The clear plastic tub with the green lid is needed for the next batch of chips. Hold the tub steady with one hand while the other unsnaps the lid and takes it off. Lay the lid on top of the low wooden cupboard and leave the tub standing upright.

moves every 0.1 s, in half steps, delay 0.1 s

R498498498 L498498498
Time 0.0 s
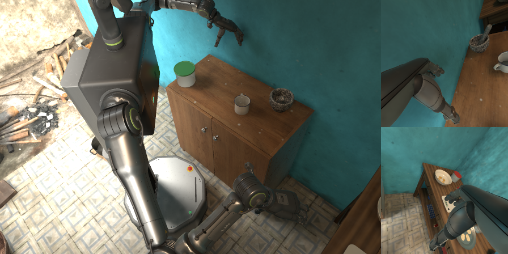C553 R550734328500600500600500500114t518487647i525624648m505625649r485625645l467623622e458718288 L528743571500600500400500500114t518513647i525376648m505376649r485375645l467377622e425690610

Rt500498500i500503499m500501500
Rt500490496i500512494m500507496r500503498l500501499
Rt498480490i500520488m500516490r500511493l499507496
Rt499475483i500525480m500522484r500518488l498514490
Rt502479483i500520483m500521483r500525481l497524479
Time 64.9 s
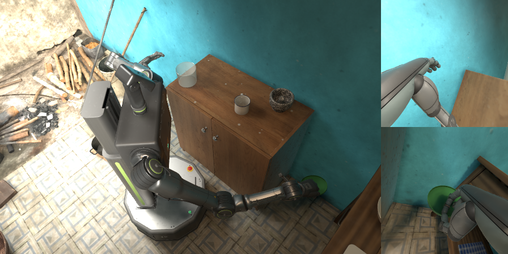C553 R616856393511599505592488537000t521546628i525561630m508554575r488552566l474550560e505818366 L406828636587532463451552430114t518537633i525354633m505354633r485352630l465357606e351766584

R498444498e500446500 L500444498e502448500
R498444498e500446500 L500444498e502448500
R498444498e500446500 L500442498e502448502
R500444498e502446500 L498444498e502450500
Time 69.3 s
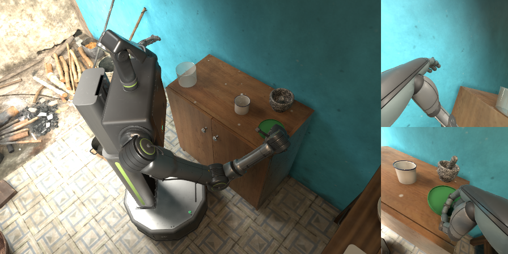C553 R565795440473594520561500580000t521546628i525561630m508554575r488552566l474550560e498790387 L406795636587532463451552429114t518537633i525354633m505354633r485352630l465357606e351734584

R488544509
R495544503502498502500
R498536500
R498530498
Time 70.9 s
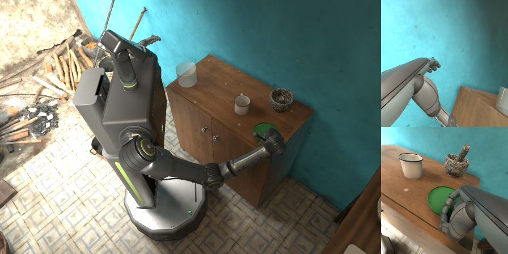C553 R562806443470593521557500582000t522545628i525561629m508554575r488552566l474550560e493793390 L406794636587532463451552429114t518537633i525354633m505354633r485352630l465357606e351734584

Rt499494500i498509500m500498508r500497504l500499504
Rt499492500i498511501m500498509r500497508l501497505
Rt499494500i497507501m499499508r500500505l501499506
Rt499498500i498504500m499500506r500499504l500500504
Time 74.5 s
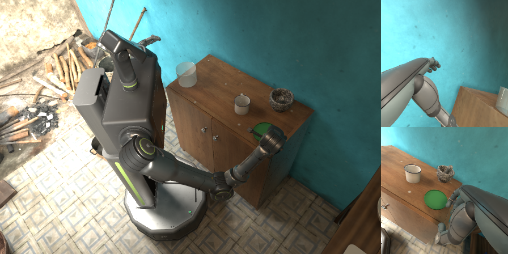C553 R558776423480597514562501579031t519522630i519590631m507552588r488548579l475547571e503786374 L406794636587532463451552429114t518537633i525354633m505354633r485352630l465357606e351734584

hold
hold
hold
hold
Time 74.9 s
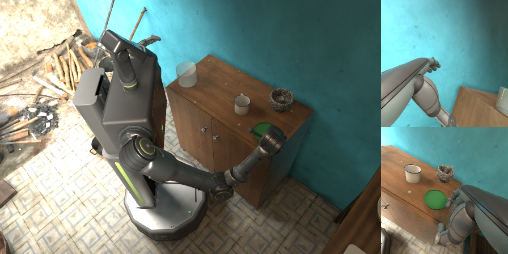C553 R558776423480597514562501579031t519522630i519590631m507552588r488548579l475547571e503786374 L406794636587532463451552429114t518537633i525354633m505354633r485352630l465357606e351734584

done
